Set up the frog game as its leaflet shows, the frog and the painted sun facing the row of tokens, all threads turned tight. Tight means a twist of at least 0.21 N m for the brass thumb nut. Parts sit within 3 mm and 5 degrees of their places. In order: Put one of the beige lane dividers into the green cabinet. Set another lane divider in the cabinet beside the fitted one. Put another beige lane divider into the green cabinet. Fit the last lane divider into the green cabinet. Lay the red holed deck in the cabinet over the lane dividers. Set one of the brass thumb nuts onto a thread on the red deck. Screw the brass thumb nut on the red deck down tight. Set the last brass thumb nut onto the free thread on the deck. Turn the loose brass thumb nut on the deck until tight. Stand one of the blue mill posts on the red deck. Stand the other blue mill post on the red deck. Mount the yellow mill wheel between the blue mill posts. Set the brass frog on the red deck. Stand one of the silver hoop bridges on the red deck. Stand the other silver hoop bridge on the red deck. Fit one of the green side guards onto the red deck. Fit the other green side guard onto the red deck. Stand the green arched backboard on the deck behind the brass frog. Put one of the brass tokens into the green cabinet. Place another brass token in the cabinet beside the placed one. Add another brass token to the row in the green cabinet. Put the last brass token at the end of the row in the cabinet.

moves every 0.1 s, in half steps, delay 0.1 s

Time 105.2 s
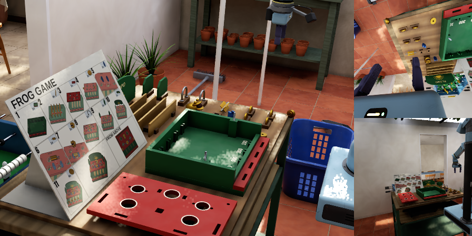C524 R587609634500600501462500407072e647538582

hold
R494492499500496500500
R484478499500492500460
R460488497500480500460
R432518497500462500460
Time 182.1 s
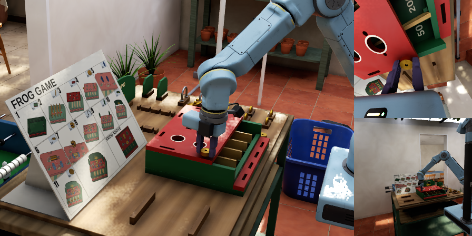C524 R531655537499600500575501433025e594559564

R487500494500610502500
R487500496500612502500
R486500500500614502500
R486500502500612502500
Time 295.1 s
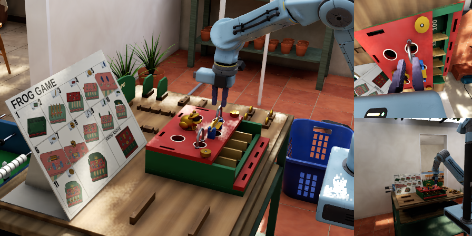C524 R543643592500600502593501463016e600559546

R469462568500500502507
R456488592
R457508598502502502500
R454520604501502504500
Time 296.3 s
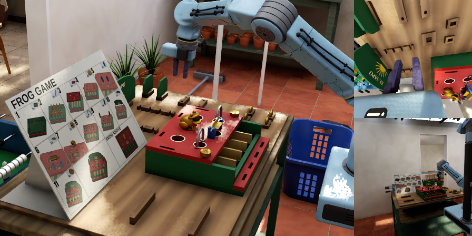C524 R516646652494600503592506462023e572581587

R456520594
R464520581
R469522566502500502500
R472524556501500504500
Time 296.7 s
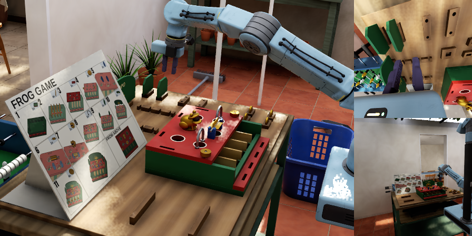C524 R509650669493600504592507462023e569596609

R479526541
R485530530
R490522513
hold
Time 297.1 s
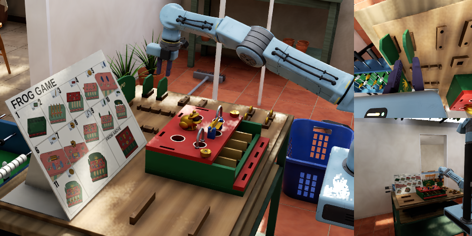C524 R504656679492600504592509462023e570610624

hold
hold
hold
R498512502500502502500
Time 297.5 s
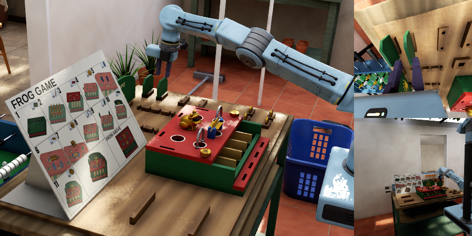C524 R503657679492600504592509462023e570612625

R495526503
R496532501
R496528501
R498524502
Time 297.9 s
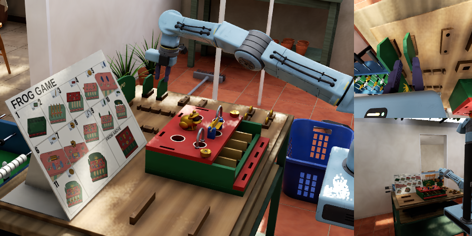C524 R503662680491599504592510461023e569613625

R496522501
R498512502
R498502500
hold
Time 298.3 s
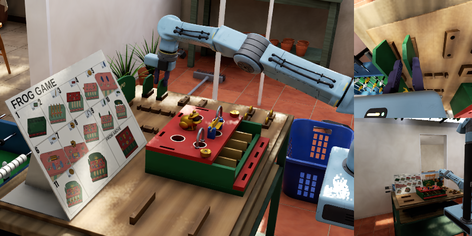C524 R502665680491599504592510461023e569616625

hold
R500500500500500500477
hold
hold
hold
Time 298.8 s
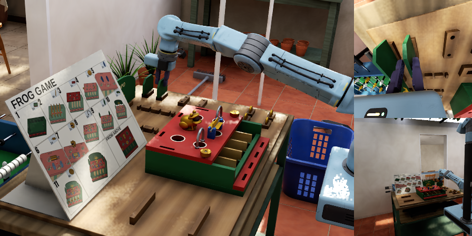C524 R502665680491599504592510461013e569616625

hold
hold
hold
hold
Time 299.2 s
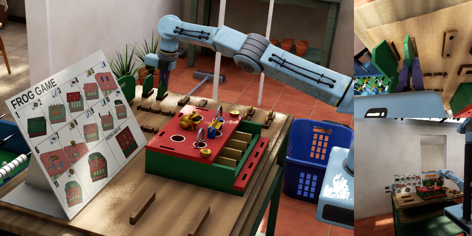C524 R502665680491600504592509462006e569616625

R498490502
R500478500
R500468500
R500464498
R504456490500496500500
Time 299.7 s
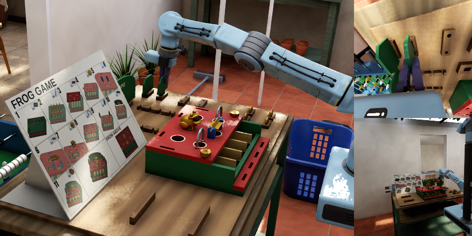C524 R502661680491599504592510461006e569614625

R504448478500492498500
R504454454500486498500
R503468436500478498500
R501474417503472496500
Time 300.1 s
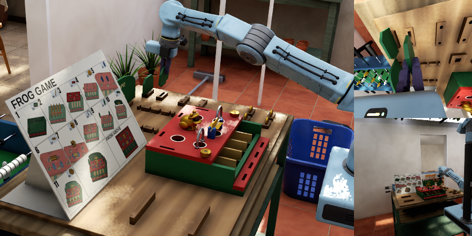C524 R503652675491600504594510467006e569606620

R502482403503466496500
R502488389503462496500
R501488381503460496500
R501488381501460496500
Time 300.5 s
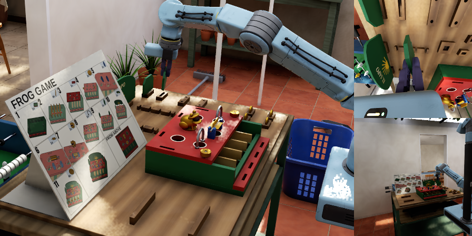C524 R503648657492600503599508487006e567592598

R501488383501460496500e518454418
R501488385501460496500
R499490382501460496500
R499490382501460496500
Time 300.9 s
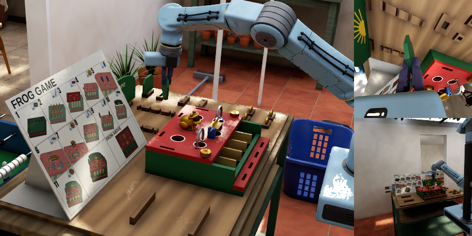C524 R504645628494600503597505522006e571582578

R501490383500460498500
R501488383500460498500
R499488380501458496500
R499490382501458496500
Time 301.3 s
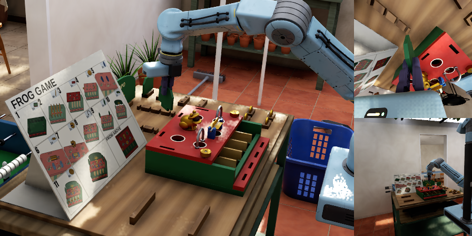C524 R504643602495600502586503550006e576576563

R501490385498460498500
R501490383498460498500
R501490385500460498500
R498492386500460498500
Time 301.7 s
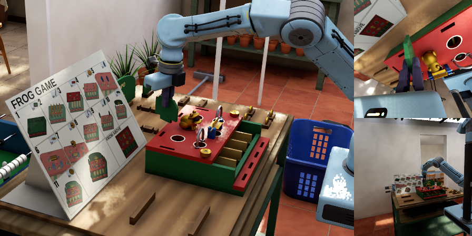C524 R505641580497600501569502572006e582573552

R500496389498462498500
R500506403498468498500
R501520435498478498500
R499524467500488498500
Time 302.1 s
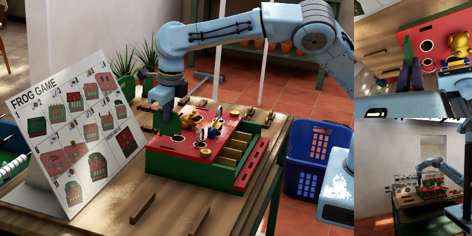C524 R505640553499600500543501590006e585573543

R499514492500496500500
R500504498
hold
hold
